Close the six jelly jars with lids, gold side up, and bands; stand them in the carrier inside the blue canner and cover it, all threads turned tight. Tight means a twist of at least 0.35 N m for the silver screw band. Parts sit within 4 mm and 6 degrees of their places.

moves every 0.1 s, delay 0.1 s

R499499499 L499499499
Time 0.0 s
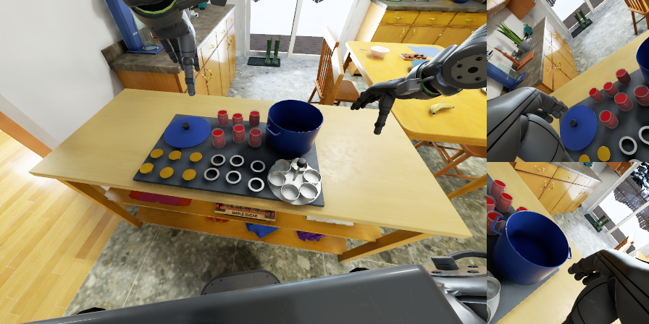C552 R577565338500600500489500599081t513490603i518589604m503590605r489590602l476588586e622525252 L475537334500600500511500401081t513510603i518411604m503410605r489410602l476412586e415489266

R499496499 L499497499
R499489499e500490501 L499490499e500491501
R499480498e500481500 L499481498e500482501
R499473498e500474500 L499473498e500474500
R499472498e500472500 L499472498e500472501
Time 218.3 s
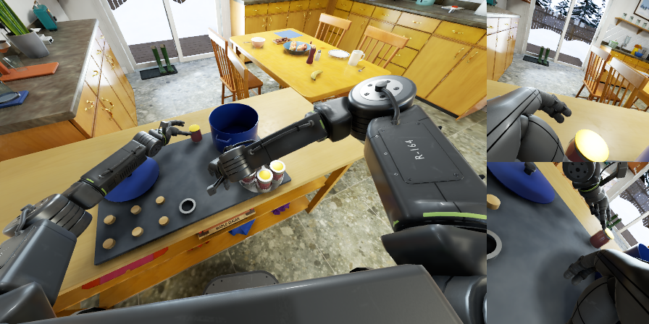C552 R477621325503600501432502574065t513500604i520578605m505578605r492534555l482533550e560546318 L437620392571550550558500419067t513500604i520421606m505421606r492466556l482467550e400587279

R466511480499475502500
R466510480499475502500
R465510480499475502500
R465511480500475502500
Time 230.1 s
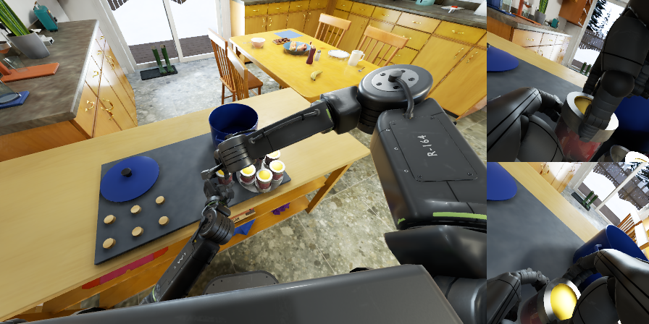C552 R483612331499600499466500594049t513509604i520570605m506571605r491536547l482535543e562541317 L482624331543546578588500452049t511492604i521431605m506430606r492467550l482467545e439627229

R500498500501483500500t504541487 L499499499500511500500t500501500i499499500m499499500
R500498499500464500500i497479496e523491494 L498500500500522500500t500502500i500498500m500499500
R500498499500449500500t502540487m500479494 L497500501500530500500t500503500i500497500m500497500
R500499498500442500500e522479492 L497499502500534500500t501508500i500491500m500492500r500500502l500500501e429481519
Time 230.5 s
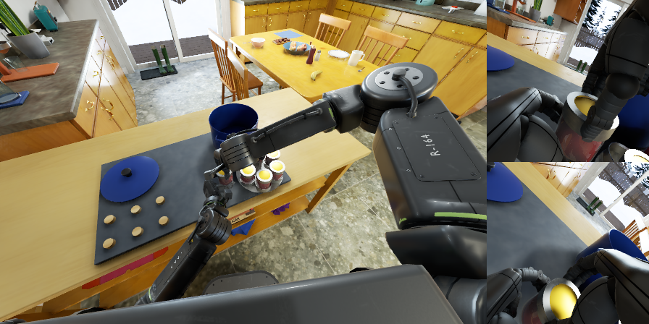C552 R483612331500600499443501582049t514509604i519570605m505570605r491536547l482535543e566538316 L482624331555546570579500439054t511494604i520428605m505428606r492467551l482467546e430625230

R500498498500439500500 L496498502500535500500t501505500i500494500l500500502
R501498499500441501500e497469494 L496498502500534500500i500497500m500497500l500500502
R500496501501447502500e500491498 L496499502500531500500t501499500r500500502l500500502
R498495503501453503500e510523502 L497499502500529499500
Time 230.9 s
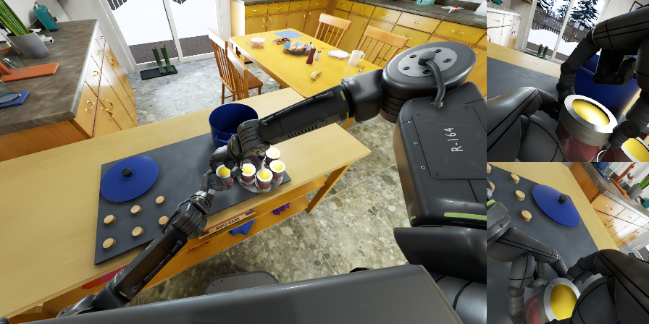C552 R484613331503600498405503532049t514509604i519570605m505570605r491536547l482535543e569531314 L483624331576546547553500415064t512499605i520423606m505423606r492467553l482467548e410618237

R498495502501455503500e517550504 L497499502500527499500l500500502
R500497500500455502500e510555505 L498499503500527500500r500499501
R502498499500459502500t501540487i499479496 L497499502500523500500t500495500i500504500m500505500r500499501
R501498498500471502500 L497499502500516500500i500509500
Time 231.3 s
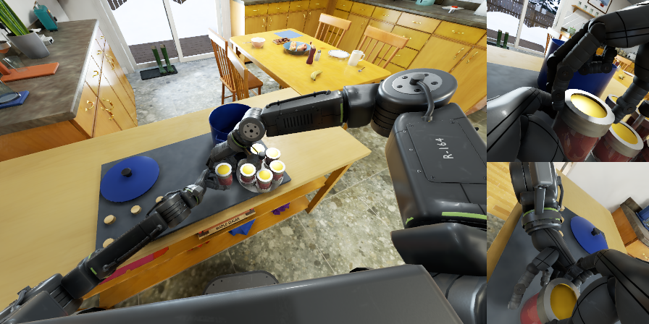C552 R483612331502600499401501487049t514509604i519570605m505570605r491536547l482535543e572545315 L483624331586545524527500404061t512498605i520424606m505424606r492466555l482467550e396606247

R500498498500483502500 L497499500500509500500i500504500
Lt500496500i500504500m500505500
Rt501539488i498480497 Lt500496500i500503500
R501499499500499500500 Lt500498500i500501500m500502499
